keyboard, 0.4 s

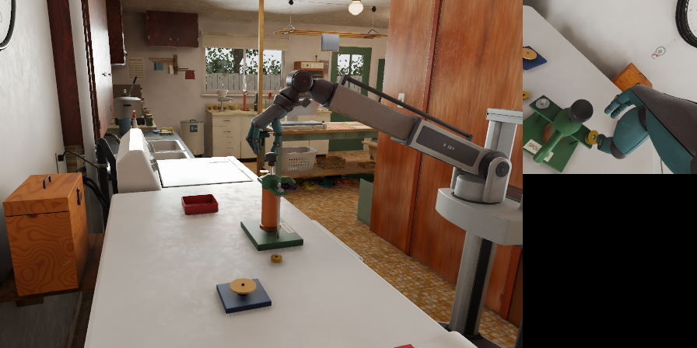R 14 212 1124, 0 100 5, -95 1 -32, 39, tips 15 20 122, 24 75 123, 7 75 123, -9 31 78, -19 32 70. Base. Camera 1414, 0 25 97, 100 -2 0

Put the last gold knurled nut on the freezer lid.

> a2 f34 w13
